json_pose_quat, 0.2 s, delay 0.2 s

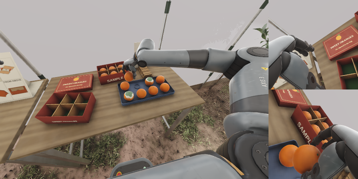R 615 -83 132, 0 0 -100, 78 63 0, 39, tips 16 7 124, 27 82 125, 6 44 66, -13 41 58. L 460 410 339, 1 0 -100, -98 -17 -1, 96, tips 17 13 122, 29 -106 123, 6 -107 125, -18 -107 121. Base. Head -12 47. Camera 129 -16 506, 67 -14 -73, -20 -98 0
{"right": {"position": [0.615, -0.083, 0.132], "rotation": [0.001, -0.432, -0.902, 0.002], "gripper": 0.039, "thumb": [0.016, 0.007, 0.124], "index": [0.027, 0.082, 0.125], "middle": [0.006, 0.044, 0.066], "ring": [-0.013, 0.041, 0.058]}, "left": {"position": [0.460, 0.410, 0.339], "rotation": [0.002, -0.766, 0.643, -0.004], "gripper": 0.096, "thumb": [0.017, 0.013, 0.122], "index": [0.029, -0.106, 0.123], "middle": [0.006, -0.107, 0.125], "ring": [-0.018, -0.107, 0.121]}, "base": [0.000, 0.000, 0.000], "head": [-0.202, 0.816]}

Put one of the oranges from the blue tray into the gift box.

{"right": {"position": [0.596, 0.011, 0.151], "rotation": [-0.001, -0.455, -0.891, 0.003], "gripper": 0.025, "thumb": [0.019, 0.018, 0.123], "index": [0.026, 0.071, 0.124], "middle": [0.006, 0.045, 0.064], "ring": [-0.013, 0.043, 0.056]}, "left": {"position": [0.460, 0.411, 0.339], "rotation": [0.001, -0.765, 0.643, -0.004]}}
